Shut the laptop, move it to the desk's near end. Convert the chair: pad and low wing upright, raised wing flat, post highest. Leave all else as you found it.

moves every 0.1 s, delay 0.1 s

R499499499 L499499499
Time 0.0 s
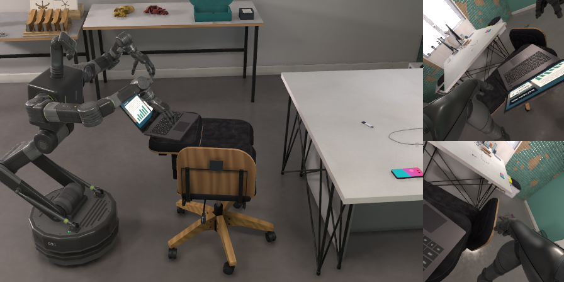C532 R442811797500600500597500474096t515488623i521606624m504606625r487607622l472604602e366772744 L405796908500600500403500526096t515512623i521394624m504394625r487393622l472396602e348797964

B500502499
B499507496
B498513491
B497521486
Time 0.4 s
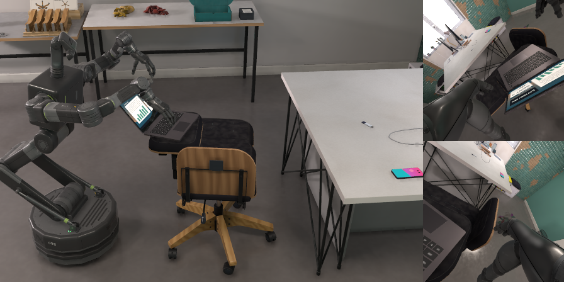C532 R442811797500600500596500473096t515488623i521606624m504606625r487607622l472604602e365772744 L406796908500600500404500527096t515512623i521394624m504394625r487393622l472396602e348797965

B496528482
B495534478
L499499501 B495541474
B495546471
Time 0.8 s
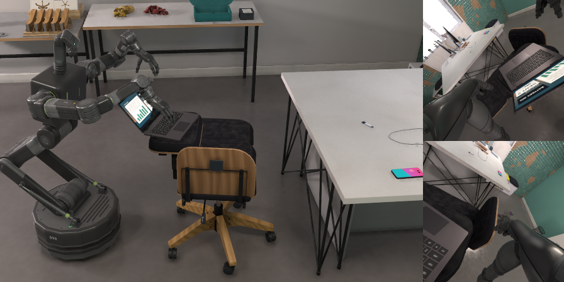C532 R441811802500600500595500468096t515488623i521606624m504606625r487607622l472604602e362772752 L411796914500600500405500532096t515512623i521394624m504394625r487393622l472396602e356798972

B494551468
B493555464
B493560461
B493563459
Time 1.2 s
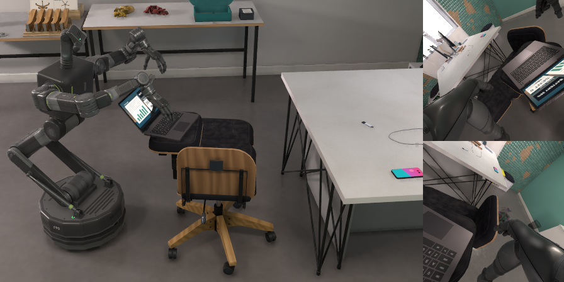C532 R440811809500600500591500459096t515488623i521606624m504606625r487607622l472604602e358772766 L421796924500600500409500541096t515512623i521394624m504394625r487393622l472396602e371798987

B493565458
B493567457
B493568457
B492568457
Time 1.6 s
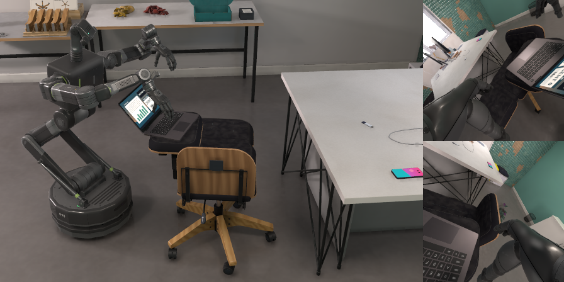C532 R441811819500600500586500448096t515488623i521606624m504606625r487607622l472604602e353772785 L436796935500600500414500552096t515512623i521394624m504394625r487393622l472396602e393797999

B492568456
B493566457
B493564458
B493560461
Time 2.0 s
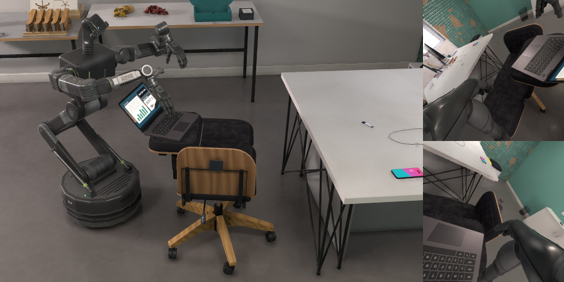C532 R442811828500600500579500438096t515488623i521606624m504606625r487607622l472604602e351772806 L452796944500600500421500562096t515512623i521394624m504394625r487393622l472396602e418797999

R498499499 B493558463
B494553466
B494549469
B495543473
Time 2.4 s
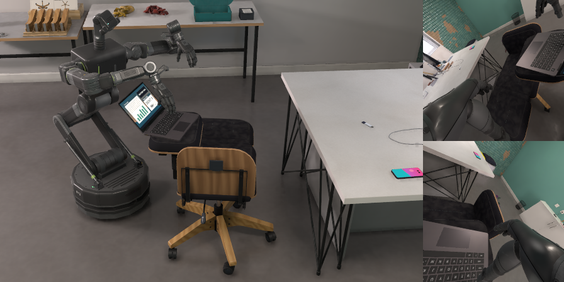C532 R445811836500600500572500430096t515488623i521606624m504606625r487607622l472604602e352772823 L466796950500600500428500570096t515512623i521394624m504394625r487393622l472396602e441797999

B495537476
B496530480
B497523484
B498517489
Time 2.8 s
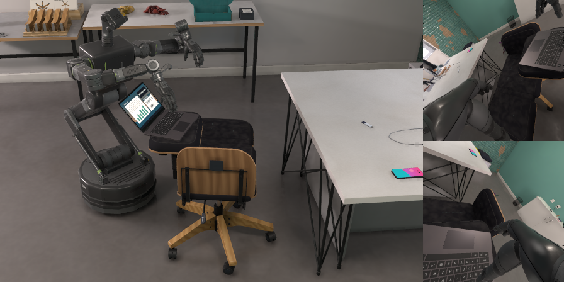C532 R446811840500600500567500426096t515488623i521606624m504606625r487607622l472604602e353772835 L475796953500600500433500574096t515512623i521394624m504394625r487393622l472396602e456797999

B499510494
hold
hold
hold
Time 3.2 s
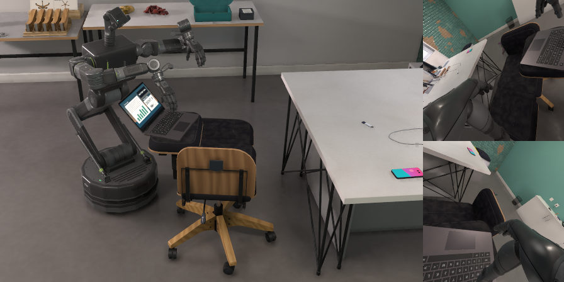C532 R447811841500600500566500425096t515488623i521606624m504606625r487607622l472604602e353772838 L478796954500600500434500575096t515512623i521394624m504394625r487393622l472396602e461797999

hold
L500499501499499501500
L499499500498498502500
L498499498497497504500
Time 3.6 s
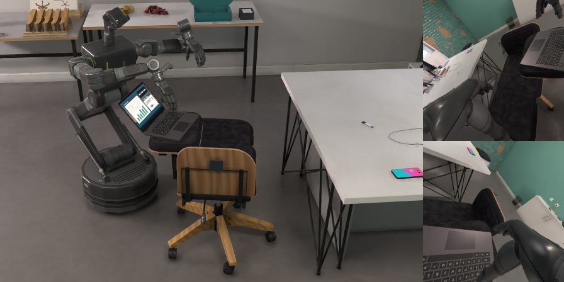C532 R447811841500600500566500425096t515488623i521606624m504606625r487607622l472604602e354772839 L477796953499600499434500575096t515512623i521394624m504394625r487393622l472396602e461797999

L497498495496496506500e502505497
L497497494494495509500e503508494
L497496493492494511500e504510491
L496496491491493513500e504511491
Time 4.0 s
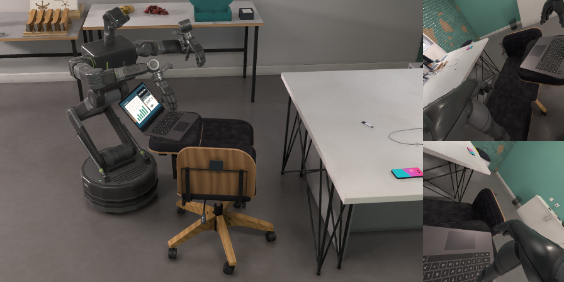C532 R447811841500600500566500425096t515488623i521606624m504606625r487607622l472604602e354772839 L476795951490599493430498571096t515512623i521394624m504394625r487393622l472396602e461799999

L496496489491492516500e505511490
L495494487490491518500e506510487
L495492485490491519500e507511486
L493490482490491520500e508510483
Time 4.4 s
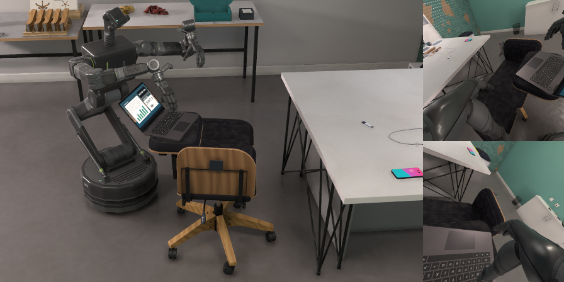C532 R447811841500600500566500425096t515488623i521606624m504606625r487607622l472604602e354772839 L475794946470593478423490564096t515512623i521394624m504394625r487393622l472396602e463803999

L492487480490491522500e509509481
L491485477491492524500e511509476
L490485474492493524500e512508473
L488484470494495523500e514506468
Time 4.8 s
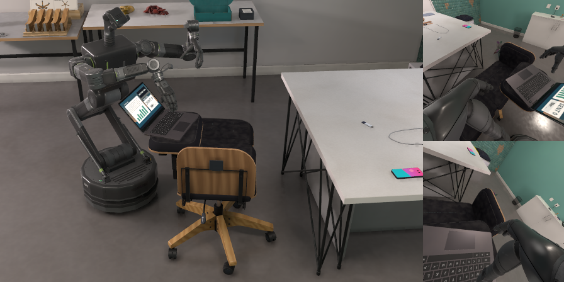C532 R447811841500600500566500425096t515488623i521606624m504606625r487607622l472604602e354772839 L472790939451580465421477557096t515512623i521394624m504394625r487393622l472396602e467806999

L485484467496497521500e514504464
L480484462497500518500e515502458
L473485456499504515500
L466487451501507510500
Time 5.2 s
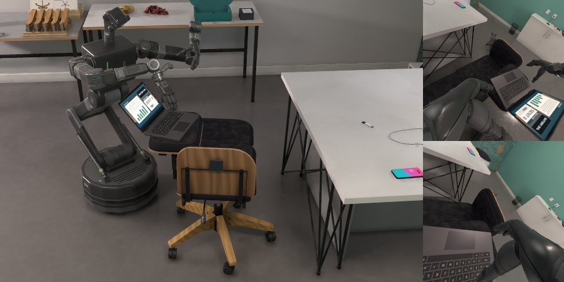C532 R447811841500600500566500425096t515488623i521606624m504606625r487607622l472604602e354772839 L465782924430559458430457556096t515512623i521394624m504394625r487393622l472396602e472807999

L458487448503510505500
L450488447504512499500e509481439
L444489449505513494500e505474439
L439490453505513490500e501467440
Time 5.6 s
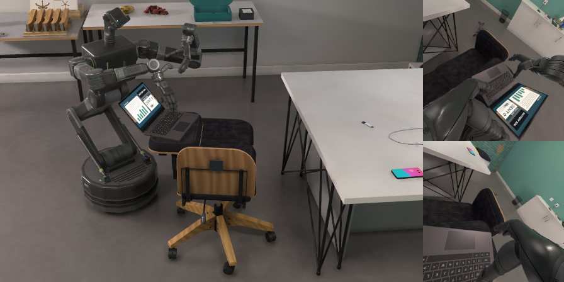C532 R447811841500600500566500425096t515488623i521606624m504606625r487607622l472604602e354772839 L448778905423557472440450563096t515512623i521394624m504394625r487393622l472396602e477803983

L436492458506512487500e497462442
L436495464506511485500e492458446
L438498470506509483500e487454450
L441501475506508481500e482452454
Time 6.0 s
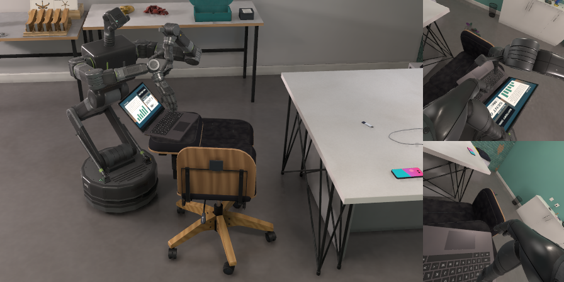C532 R447811841500600500566500425096t515488623i521606624m504606625r487607622l472604602e354772839 L425776890431571489443455569096t515512623i521394624m504394625r487393622l472396602e476788961

L447504480505506479500e478451460
L453507484504504478500e475452465
L460510487503503478500e473454471
L467511490503502479500e473458476
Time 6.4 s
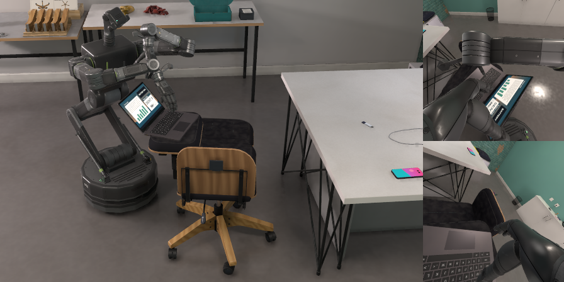C532 R447810841500600500566500425096t515488623i521606624m504606625r487607622l472604602e354772839 L408779883449586499438465570096t515512623i521394624m504394625r487393622l472396602e468770944

L474510492502501480500e471459481
L479510494501499481500e472463485
L484509495501499482500e474468488
L489508496500499485500e477476490
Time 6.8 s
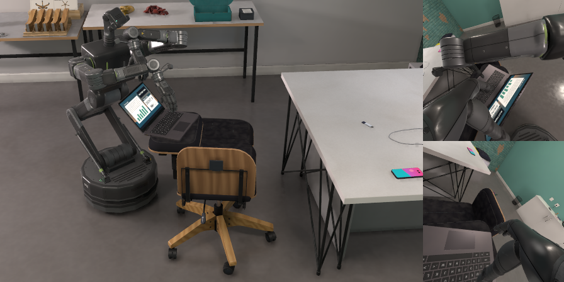C532 R447811841500600500566500425096t515488623i521606624m504606625r487607622l472604602e354772839 L397784879478597502431483570096t515512623i521394624m504394625r487393622l472396602e457753936

L493507497500499487500e480480493
L496505498500499489500e484484495
L497503499500499492500e487487497
L498502500500500495500
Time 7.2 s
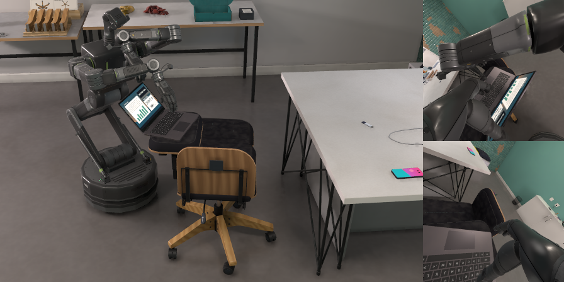C532 R447811841500600500566500425096t515488623i521606624m504606625r487607622l472604602e354772839 L395787878495600503428494569096t515512623i521394624m504394625r487393622l472396602e449745933

hold
L499500501500500499500
hold
L499499501
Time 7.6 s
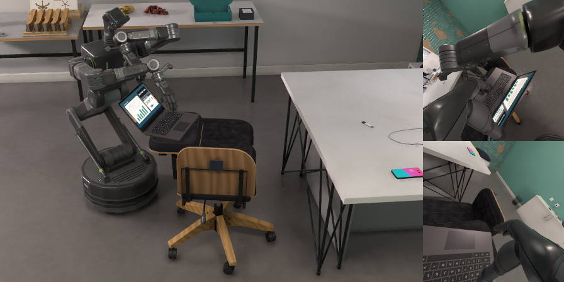C532 R447811841500600500566500425096t515488623i521606624m504606625r487607622l472604602e354772839 L395788877498600503428497569096t515512623i521394624m504394625r487393622l472396602e447743933

hold
hold
hold
L500498502
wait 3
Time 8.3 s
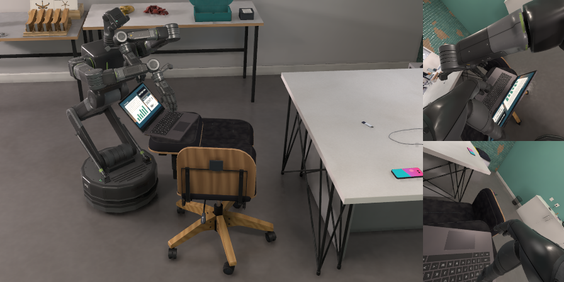C532 R447811841500600500566500425096t515488623i521606624m504606625r487607622l472604602e354772839 L395788878498600503427497569096t515512623i521394624m504394625r487393622l472396602e446743933

R480491490507495495500t500503501i500497501m500497500r500497500l500498501 L499500501t500497501i500503501m500503500r500503500l500502501e500497502
R461483479515490489500t500508501i500492501m500491500r500491500l500494503 L499502501t500492501i500508501m500509500r500509500l500506503e499494504
R446477469521487485500t500512501i500489501m500488500r500488500l500492504 L498503501t500488501i500511501m500512500r500512500l500508504e499492506
R445479470523487483500t500512500i500488500m500488500r500488500 L497503500t500488500i500512500m500512500r500512500e498493505
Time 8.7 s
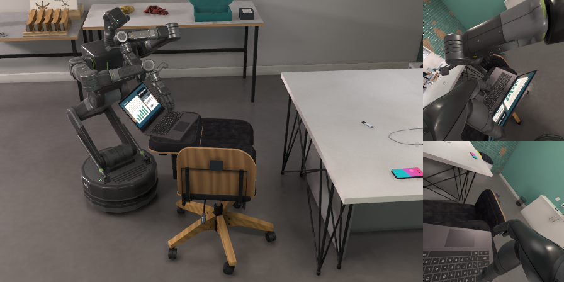C532 R441808838505599508570502429096t515491624i521602625m504603625r488603622l472602604e344773833 L396788878498600503427496569096t515509624i521398625m504397625r488397622l472398604e446742933

R445480470524488482500t500511500i500489500m500488500r500488500l500495502 L500502501t500489500i500511500m500512500r500512500l501505502e498493505
R446482472525489481500t500512500i500489500m500488500r500488500l501493503 L501502501t500496500i500501500m500501500r500506500l501506503e498493505
R445483472527491479500t500506500i500499500m500499500r500495500l501492503 L501503502t501481500i500509500m500506500r500506500l500509503e498493505
R445485473529493477500t501519499i500492500m500497500r500496500l500491502 L500503502t500496500i500504500l500507502e498494504
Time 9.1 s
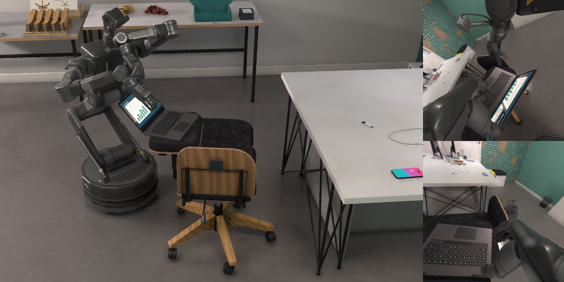C532 R421800828524588540582504442065t515507624i521586626m504587625r488586622l472594607e315784826 L395789878498600503427497569069t515495624i521411626m504411625r488412622l473406607e445739935

R443488473533497475500t500503500i500496500m500496500r500497500 L500502502e498496502
R444491476537501475500t500501500m500495500l500496500 L500502501
R449496479541505480500i500499500m500496500r500498500 L500503501
R456500484546507486500 L501503502
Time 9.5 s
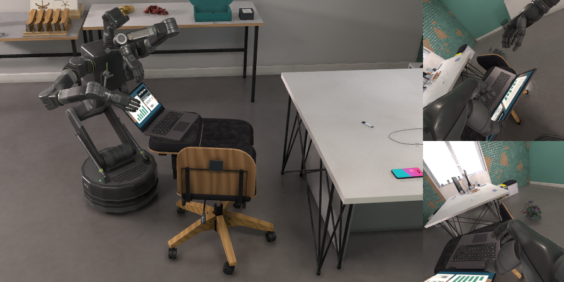C532 R400795819544554572585501448051t515515624i521581626m504582625r488582622l472584610e292796830 L395791878498600503427497569060t515490624i521416626m504415625r488415622l472413609e445737937

R464503489549506493500 L501503502
R470505493551505497500 L501503502499500500500
R475506496550504501500 L500503501
R478507499550503503500 L500503501
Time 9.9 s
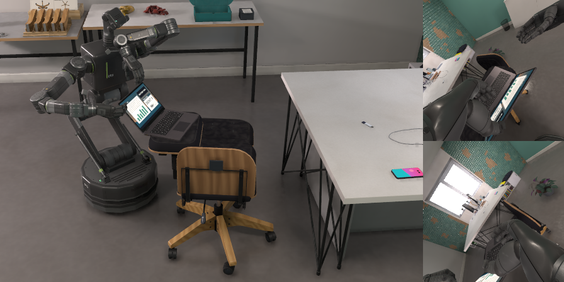C532 R386793814555497583582523447052t515514624i521580626m504580625r488581622l473583610e279804836 L395792878498600502428497569060t515491624i521416626m504415625r488415622l472413609e445738936

R481507501550500505500e478498512 L500503501
R483507503550498506500 L500503502
R485507504550497507500 L500502502
R486507506549496507500 L500502502
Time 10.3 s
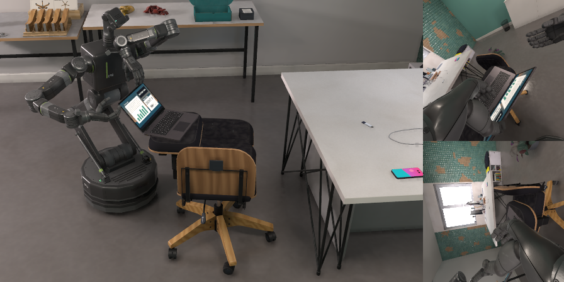C532 R378795813558449563578556473052t515514624i521580626m504580625r488581622l473583610e270804841 L395794878498600502427497569060t515491624i521416626m504415625r488415622l472413609e445738936

R488507507549494507500 L500503501
R489507507549492507500 L500503501
R490506508549491507500 L500503501
R490506508548490506500 L501503502
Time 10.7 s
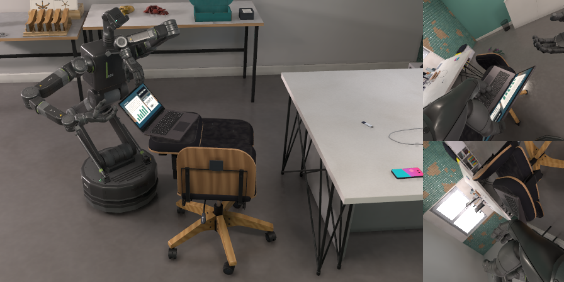C532 R373797813562425524572566521052t515514624i521580626m504580625r488581622l473583610e264801844 L395795878498600502427497569060t515491624i521416626m504415625r488415622l472413609e445739935

R490505509548489506500 L500503502
R490505509548489505500 L500503502
R490505509548488505500 L500503501
R491506508547488504500 L501503501
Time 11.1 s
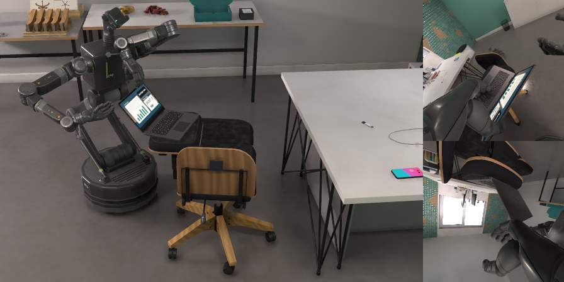C532 R370799814567428483561542567052t515514624i521580626m504580625r488581622l473583610e259797847 L395797878498600502428497569060t515491624i521416626m504415625r488415622l472413609e446739935

R492506508548486502500 L501502501
R493506509548486501500 L500502502
R493507509548485500500 L500503502
R493507509547484500500 L500503501
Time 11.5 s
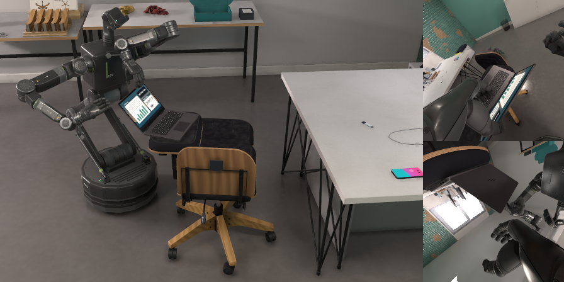C532 R367803816575451456546492588052t515514624i521580626m504580625r488581622l473583610e256794849 L395798878498600502427497569060t515491624i521416626m504415625r488415622l472413609e446740935

R494509509547484498500 L500503501
R495510509547484497500 L500502501
R495514511546483496500 L500503502
R496517512546483495500 L500503501
